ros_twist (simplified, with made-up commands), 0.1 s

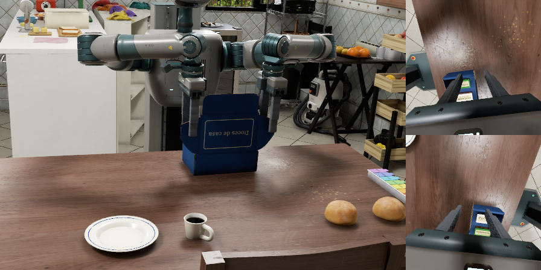R 660 -134 163, 0 0 -100, -100 -2 0, 71. L 655 132 162, 0 0 -100, 100 2 0, 66. Base. Camera 2174 -563 672, -90 28 -32, 28 96 5

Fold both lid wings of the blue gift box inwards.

right_twist: {linear: {x: -0.009, y: -0.008, z: -0.010}, angular: {x: 0.00, y: 0.00, z: -1.31}}
right_gripper: {position: 0.031}
left_twist: {linear: {x: -0.001, y: -0.010, z: 0.001}, angular: {x: 0.00, y: 0.00, z: 1.22}}
left_gripper: {position: 0.026}
cmd_vel: {linear: {x: 0.000, y: 0.000}, angular: {z: 0.00}}
